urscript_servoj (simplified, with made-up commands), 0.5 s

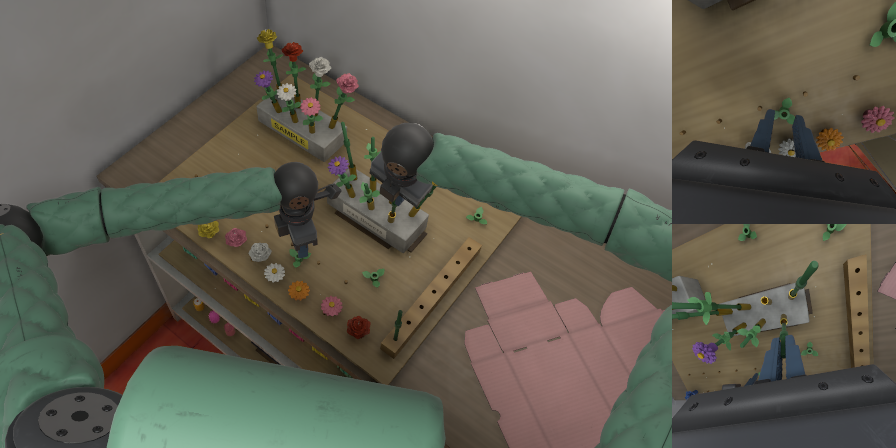R joints 83 25 -94 103 -111 77 -78, 766 58 997, 24 8 -97, -35 -92 -16, 7. L joints 55 51 -75 112 65 -86 6, 678 236 861, 0 0 -100, -80 -60 0, 27. Torso joints 776. Base. Camera 6 -60 2017, 54 17 -83, 31 -95 0
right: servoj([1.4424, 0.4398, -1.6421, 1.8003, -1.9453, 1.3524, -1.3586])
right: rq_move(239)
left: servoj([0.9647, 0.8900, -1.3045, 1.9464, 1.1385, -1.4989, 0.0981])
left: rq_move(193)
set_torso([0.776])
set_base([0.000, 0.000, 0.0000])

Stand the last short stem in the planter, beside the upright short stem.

right: servoj([1.4296, 0.4344, -1.6500, 1.7823, -1.9554, 1.3372, -1.3747])
right: rq_move(255)
left: servoj([0.9598, 0.8850, -1.3133, 1.9389, 1.1301, -1.4959, 0.0743])
